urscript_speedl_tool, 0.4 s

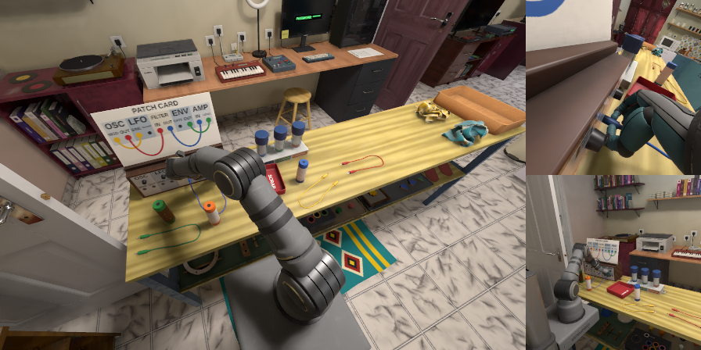R -202 623 528, -14 90 40, 94 0 34, 2, tips 12 28 89, 15 50 92, 6 37 53. Base. Camera 668, 0 77 64, 100 0 0

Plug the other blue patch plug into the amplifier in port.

speedl(in_tool([-0.030, 0.001, -0.064, 0.00, 0.00, 0.00]), a=5)
rq_move(222)
set_thumb([0.002, -0.012, 0.003])
set_index([-0.003, 0.018, 0.001])
set_middle([0.000, -0.003, 0.013])
set_base([0.001, 0.000, 0.000])
